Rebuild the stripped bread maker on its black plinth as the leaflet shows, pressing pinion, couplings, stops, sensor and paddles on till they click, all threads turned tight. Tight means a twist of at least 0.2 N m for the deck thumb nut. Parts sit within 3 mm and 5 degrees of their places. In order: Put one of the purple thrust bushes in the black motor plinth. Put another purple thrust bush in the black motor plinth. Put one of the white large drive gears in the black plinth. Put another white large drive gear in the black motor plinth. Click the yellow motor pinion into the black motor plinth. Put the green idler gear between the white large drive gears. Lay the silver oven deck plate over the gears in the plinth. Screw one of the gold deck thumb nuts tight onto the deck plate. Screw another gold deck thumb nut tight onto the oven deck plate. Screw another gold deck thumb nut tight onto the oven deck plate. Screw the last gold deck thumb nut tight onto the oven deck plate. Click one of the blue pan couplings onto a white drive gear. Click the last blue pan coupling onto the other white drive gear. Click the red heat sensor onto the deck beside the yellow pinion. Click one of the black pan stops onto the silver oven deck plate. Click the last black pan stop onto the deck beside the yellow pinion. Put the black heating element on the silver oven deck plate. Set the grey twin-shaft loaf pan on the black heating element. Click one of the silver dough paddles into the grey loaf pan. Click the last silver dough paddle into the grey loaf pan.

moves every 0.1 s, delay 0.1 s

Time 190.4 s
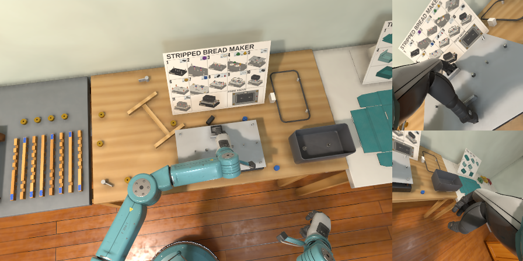C572 R583729251500600500568500573026t515526625i524567626m507567626e617705185 L522769322497600499513500401096t516520619i521386620m504387621e456724277

L500498500m500499500
L500498500m500499500
L500496500
L500495500
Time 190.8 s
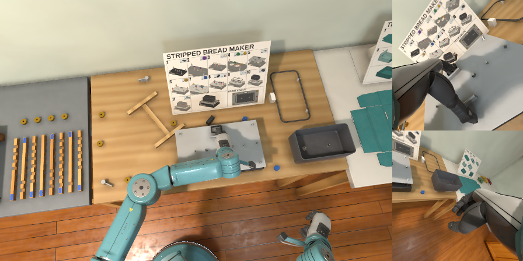C572 R583729251500600500568500573026t515526625i524567626m507567626e617705185 L522768322497600499513500401096t515520619i521386620m504386621e456723277

L500496500
L500496500
L500496500
L500496500
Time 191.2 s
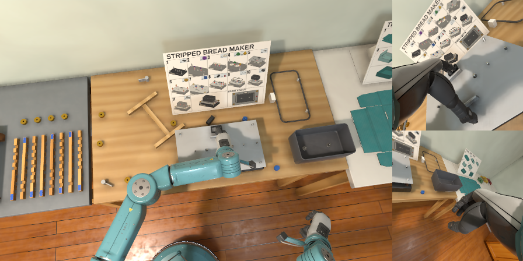C572 R583729251500600500568500573026t515526625i524567626m507567626e617705185 L522766322497600499513500401096t515520619i521386620m504386621e456722277

L500496500
hold
hold
hold
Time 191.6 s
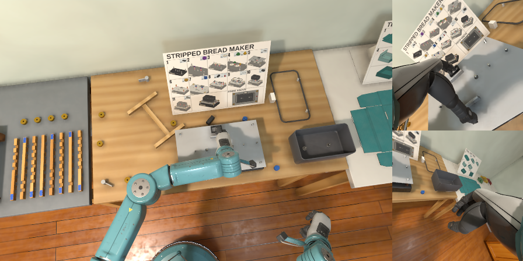C572 R583729250500600500568500573026t515526625i524567626m507567626e617705185 L522765322497600499513500401096t515520619i521386620m504386621e456722277

L500494500501500499500
L500486500e496488500
L500476500500500499500e498479499
L500471500500500499500e498478498
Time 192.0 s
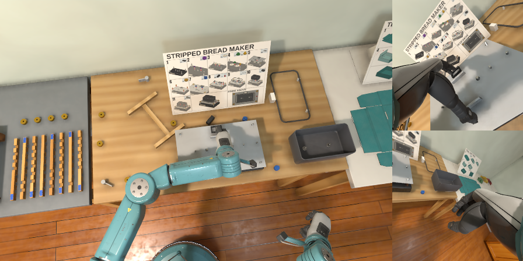C572 R583729251500600500568500573026t515526625i524567626m507567626e617705185 L522760322498600500513500401096t515520619i521386620m504386621e456717277

L500474500500500498500
L500482500
L500491500
L500497500
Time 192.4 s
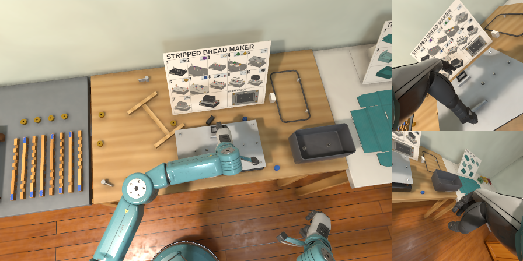C572 R583729251500600500568500573026t515526625i524567626m507567626e617705185 L522752322500600500513500401096t515520619i521386620m504386621e455713277

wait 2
L500500500i500501500
Lt500498501i501502501m500501500
Lt500495503i502505503m501504502
Lt500493504i502507504m502506504
Lt500493504m502507504
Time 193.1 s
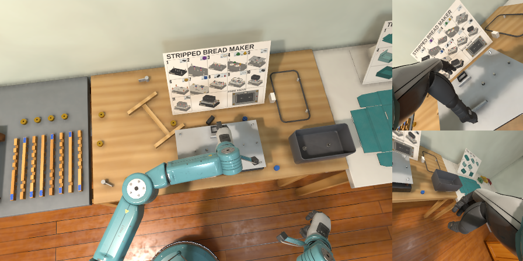C572 R583729250500600500568500573026t515526625i524567626m507567626e617705185 L522752322500600500513500401096t515518620i523389621m505388622e455713277

Li501504502
Lt500498501
hold
hold
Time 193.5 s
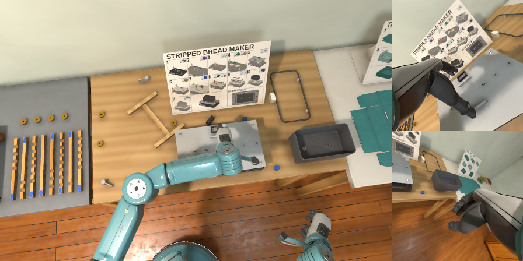C572 R583729250500600500568500573026t515526625i524567626m507567626e617705185 L522752322500600500513500401096t515512623i524394624m506394625e455713277

hold
B502503500
B507514499
B513528498
B519540498
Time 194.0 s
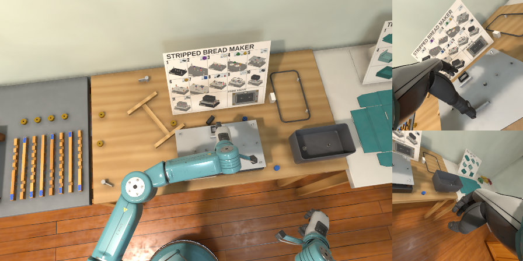C572 R579730254500600500569500573026t515526625i524567626m507567626e612705189 L518751326500600500513500401096t515512623i524394624m506394625e451713281

B523547498
B524550497
B523547497
B519540498
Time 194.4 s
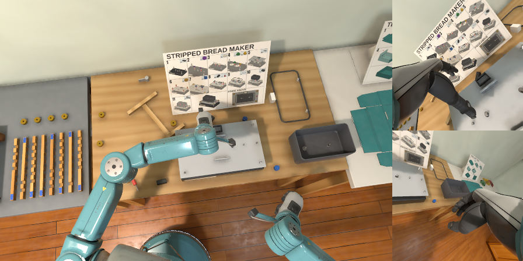C572 R561729269500600500569500572026t515526625i524567626m507567626e594705203 L501752341500600500512500401096t515512623i524394624m506394625e434713296

B514529498
B507515499
L502499498501500500500
hold
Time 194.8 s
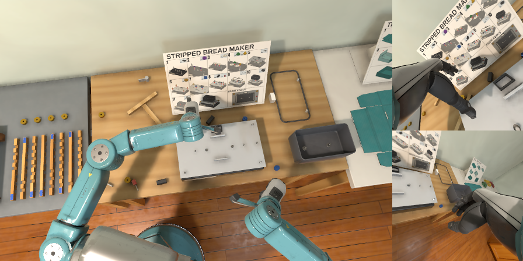C572 R554729275500600500569500572026t515526625i524567626m507567626e587705209 L494752347501600500512500401096t515512623i524394624m506394625e427713302

hold
hold
hold
L500500500
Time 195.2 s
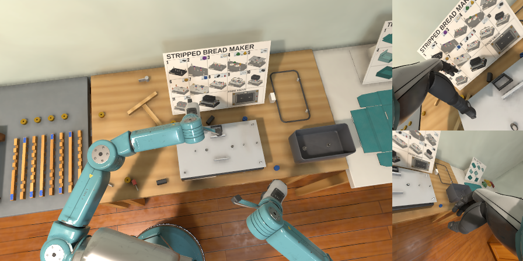C572 R555729274500600500569500572026t515526625i524567626m507567626e588705208 L495751347500600501512501401096t515512623i524394624m506394625e427713302

hold
hold
L496502502500503500500t500495501i500507501m500504500
L491505503500506500500t500490501i500513501m500509500
L484510506500511500500t500487501i500515501m500512500
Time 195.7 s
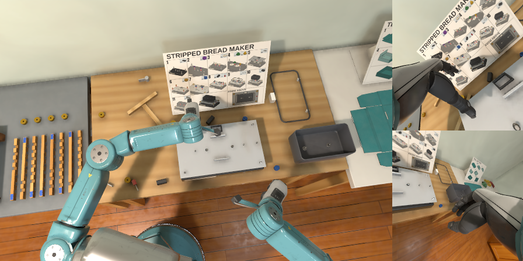C572 R555729274500600500569500572026t515526625i524567626m507567626e588705208 L493752347500600501508501400094t515509624i524402625m506398625e424713303

L478513509500514500500t500488501i500512500m500512500
L474515510500517500500i500512500m500512500
L473516510499518500500i500512500m500512500
L472517511499519500500t500498498i500512500m500512500
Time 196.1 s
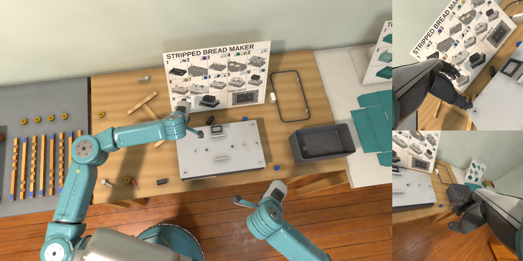C572 R554729274500600500569500572026t515526625i524567626m507567626e588705208 L483759351500600501484501401065t515496625i524418625m506414625e408718308

L472517511500519500500t500493499i500512500m500512500
L472517511500518500500t500490500i500505500m500512500e462510500
L473517511500518500500t500489500i500504500m500505500e465509498
L473517511499518500500t500489500i500502500m500505500e466510496
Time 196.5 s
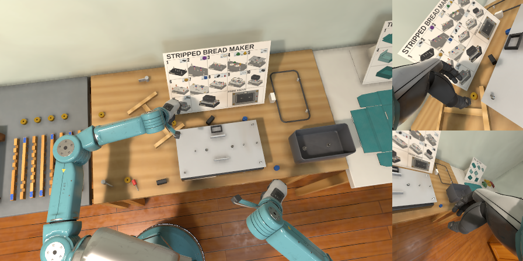C572 R554729274500600500569500572026t515526625i524567626m507567626e588705208 L471766356500600501458501409044t515487625i524428625m506427625e392723308

L472517511499519500500t500490500
L472517511500519500500t500493499i499505499m500506499
L472516510500518500500t500499500i500501500m500501500
L473516510500517500500t500495499i500502499m500502499
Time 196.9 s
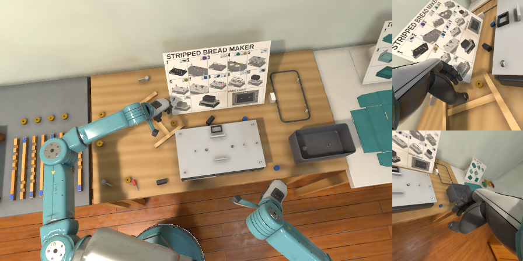C572 R554729274500600500569500572026t515526625i524567626m507567626e588705208 L460773361500600500435500424031t515478624i523432625m506432625e381728306

L476515510500516500500t500499500i500498500m500498500
L483515507500512500500
L491514503500507500500
L497509501
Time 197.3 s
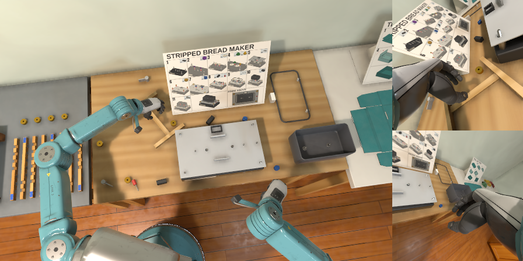C572 R554729274500600500569500572026t515526625i524567626m507567626e588705209 L452779364500600500423500437031t515476624i523430625m506430625e376732305

hold
hold
L500500500
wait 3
L500507499
L499515498
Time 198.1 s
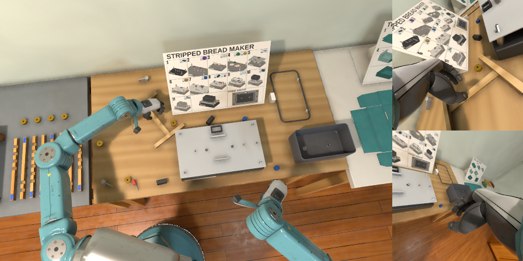C572 R554729274500600500569500572026t515526625i524567626m507567626e588705209 L452780364500600500422500437031t515476624i523430625m506430625e376733305

L499523498500499500500
L499525498
L500519499e501505499
L500512500
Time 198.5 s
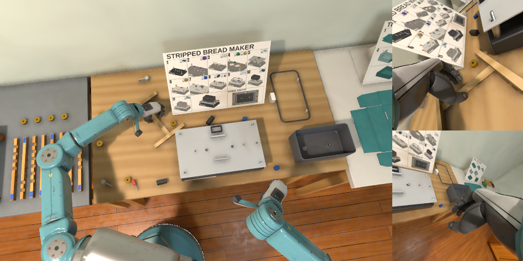C572 R554729274500600500569500572026t515526625i524567626m507567626e588705209 L452789363500600500423500436031t515476624i523430625m506430625e376737304

L500504500500500500500
hold
hold
L500500500t500498500i500501500m500502500
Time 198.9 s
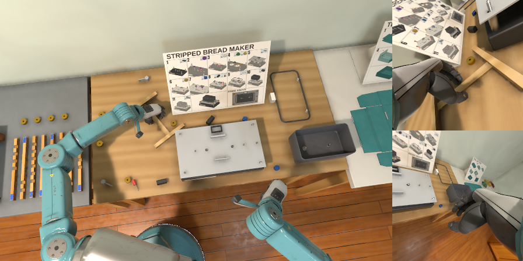C572 R554729274500600500569500572026t515526625i524567626m507567626e588705208 L452791363500600500423500436031t515476624i523430625m506430625e376737304

Lt500496500i500503500m500504500
Lt500496500
Lt500496500i500504500m500504500
Lt500497500i500503500m500504500
Lt500497500i500503500m500504500
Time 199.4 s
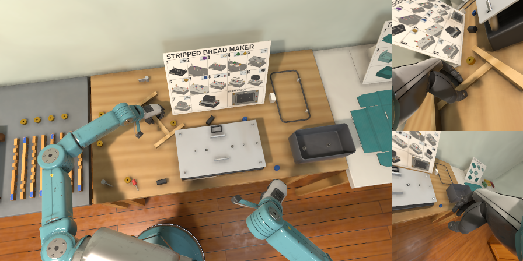C572 R554729274500600500569500572026t515526625i524567626m507567626e588705208 L452791363500600500423500436021t516471624i523435625m506435625e376737304

Lt499497500i500504500m500504500
Lt499497500m500504500
Lt500501500i500504500m500499500
Lt500498500i501500500m500501500
Lt501493498i500502499m500503499
Lt501487497i499504499m500506498
Lt501487496i499505498
Lt501487496i499506498m500506497
Lm500507497
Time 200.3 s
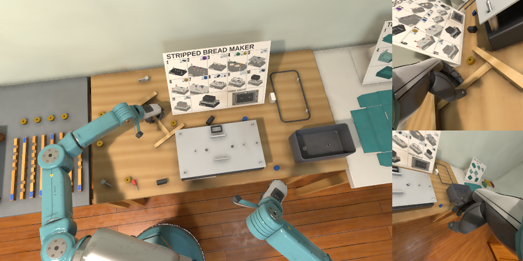C572 R554729274500600500569500572026t515526625i524567626m507567626e588705208 L452791363500600500423500436015t516468624i524438625m507438625e376737304

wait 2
L496500497500502500500
L492500494500503500500
L487500491500505500500
L484500489500506500500
L483500490500507500500
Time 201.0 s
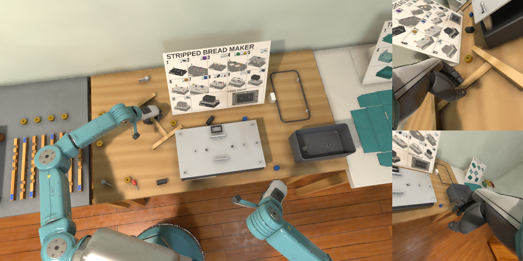C572 R554729274500600500569500572026t515526625i524567626m507567626e588705208 L448791360500600500420500441015t516468624i524438625m507438625e370737302

L484501491500508500500
L486503492499508500500t500497499i500501500m499502499
L488503494499508501500t500496499i500501500m499503499
L489503496499508501500t500495499
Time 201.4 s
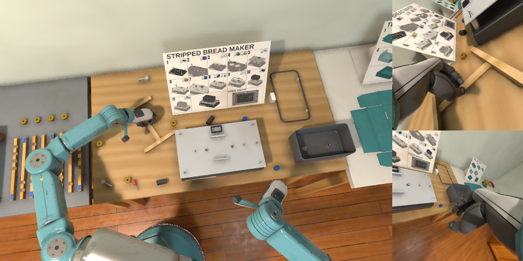C572 R554729274500600500569500572026t515526625i524567626m507567626e588705208 L442790357501600501414501450007t516463622i523441624m506440624e365737299

L490503497500508500500t500494498i500502500m500504499
L491503498500507500500
L491504498499507501500t499494498
L491504498499508501500
